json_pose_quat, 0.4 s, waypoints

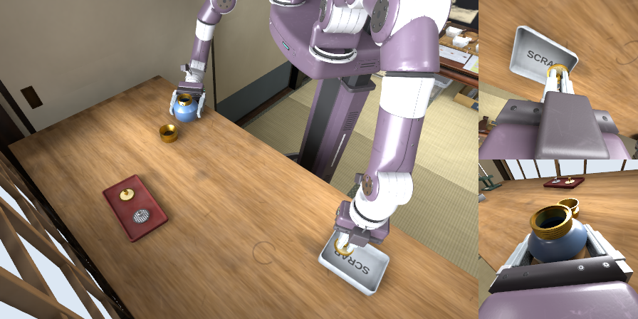R 483 12 29, 34 90 -28, 93 -36 -1, 93. L 169 634 84, 1 0 -100, 83 -56 0, 10. Camera 489 857 694, -17 -64 -75, -97 22 2
{"right": {"position": [0.483, 0.012, 0.029], "rotation": [0.344, -0.662, -0.450, -0.491], "gripper": 0.093}, "left": {"position": [0.169, 0.634, 0.084], "rotation": [0.001, 0.882, 0.471, 0.002], "gripper": 0.010}}

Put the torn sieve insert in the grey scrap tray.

{"right": {"rotation": [0.343, -0.661, -0.450, -0.492], "gripper": 0.083}, "left": {"position": [0.126, 0.659, 0.065], "rotation": [-0.003, 0.882, 0.471, 0.000], "gripper": 0.000}}
